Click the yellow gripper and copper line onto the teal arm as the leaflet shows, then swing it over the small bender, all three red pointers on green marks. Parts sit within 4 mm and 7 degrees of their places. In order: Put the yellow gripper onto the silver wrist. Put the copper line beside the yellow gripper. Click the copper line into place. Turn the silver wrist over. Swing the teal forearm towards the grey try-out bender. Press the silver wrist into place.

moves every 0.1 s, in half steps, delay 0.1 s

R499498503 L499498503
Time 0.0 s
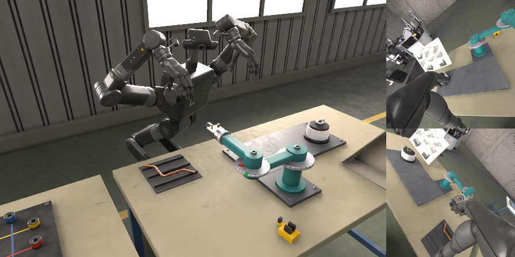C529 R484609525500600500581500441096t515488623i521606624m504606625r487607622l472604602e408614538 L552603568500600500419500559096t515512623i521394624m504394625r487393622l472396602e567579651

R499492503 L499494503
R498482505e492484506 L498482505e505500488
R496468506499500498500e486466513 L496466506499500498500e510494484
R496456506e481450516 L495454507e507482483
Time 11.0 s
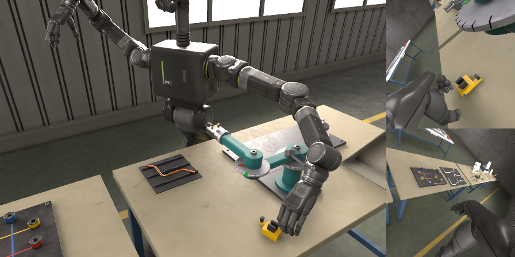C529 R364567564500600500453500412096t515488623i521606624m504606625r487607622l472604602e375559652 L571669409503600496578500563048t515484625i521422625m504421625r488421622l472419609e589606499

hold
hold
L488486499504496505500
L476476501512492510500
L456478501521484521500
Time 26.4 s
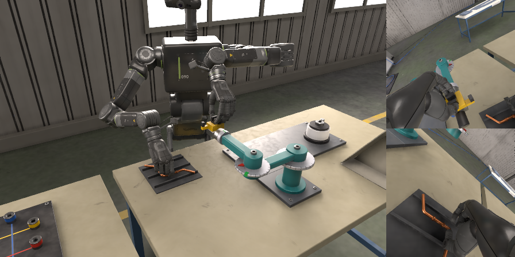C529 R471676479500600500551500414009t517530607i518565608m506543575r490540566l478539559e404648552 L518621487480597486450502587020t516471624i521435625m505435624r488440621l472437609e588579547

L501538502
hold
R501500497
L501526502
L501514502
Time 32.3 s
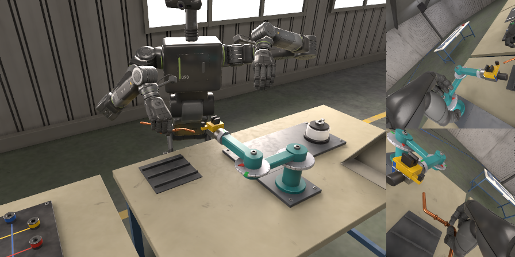C529 R472626478500600500550500413000t518537605i519553608m507545563r490543556l478542551e411625533 L562597512494597476512525596047t515485624i521422625m504422626r487421622l473419609e628583594

R570412511 L520494515498506496500
R591434513e566438466
R605470515e561450475
R608502516e563474483
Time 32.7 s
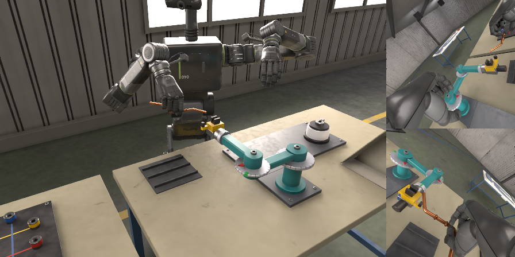C529 R487611480499600500550500413000t518537605i519553608m507545563r490543556l478542551e424613526 L566596515496597474516526595047t515485624i521422625m504422626r487421622l473419609e629584597

R603532514
R591542513
R572538511e539506499 L497496504
R549526509e519492498
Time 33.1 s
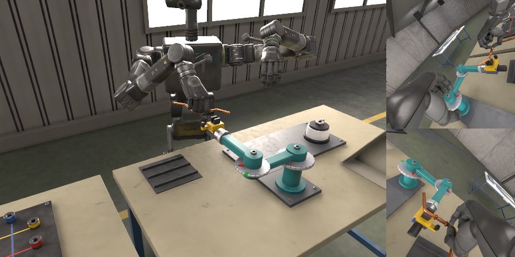C529 R508617483499600500550501413000t518537605i519553608m507545563r490543556l478542551e435613525 L566597515496597475516526595047t515485624i521422625m504422626r487421622l473419609e629584597

R523510507e505488497
R506502504
hold
hold
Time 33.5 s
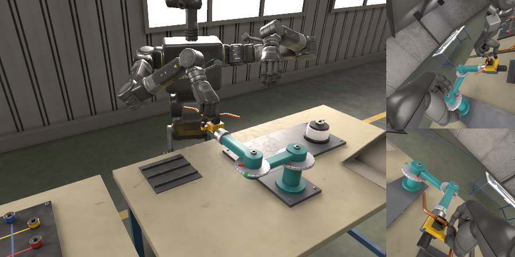C529 R513619483499600500550500413000t518537605i519553608m507545563r490543556l478542551e436612524 L566596515496597474516526595047t515485624i521422625m504422626r487421622l473419609e629584597

L498498501
hold
hold
R495498503 L494498501
hold
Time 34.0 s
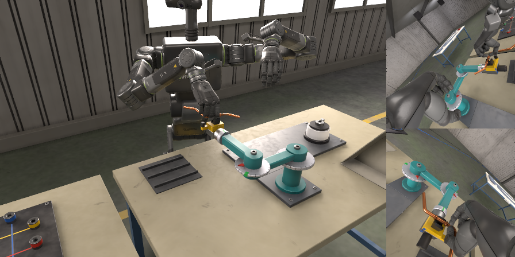C529 R512619483499600500550500413000t518537605i519553608m507545563r490543556l478542551e436612524 L566597515496597474516526595047t515485624i521422625m504422626r487421622l473419609e629584597

Rt503518490i505481484
hold
hold
R496498502501498493500
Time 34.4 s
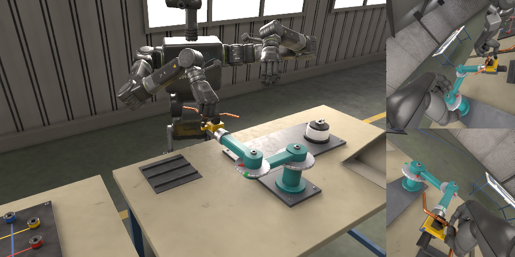C529 R512619483499600500550500413000t518537606i519553608m507545563r490543556l478542551e436612524 L566597515496597475516526595047t515485624i521422625m504422626r487421622l473419609e629584597

R496500500501498488500
R493502499504498485500
R493502499504498485500
R496506500502498490500
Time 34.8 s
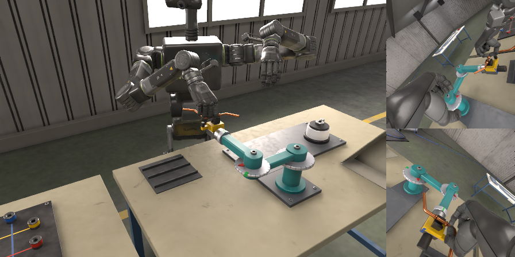C529 R512620483508600502551497414000t518537606i519553608m507545563r490543556l478542551e433615525 L566597515496597475516526595047t515485624i521422625m504422626r487421622l473419609e629584597

R498512501500498496500
R499514503
R499512503
R497510504
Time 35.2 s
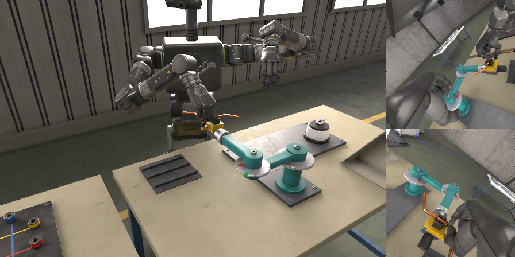C529 R512623483510599502552496415000t518537606i519553608m507545563r490543556l478542551e432618526 L566597515496597475516526595047t515485624i521422625m504422626r487421622l473419609e629584597

R496508502t502514493i504485488
Rt500505498i501494497
Rt500499500i500501500
Rt500499500
Rt500498500i500502500
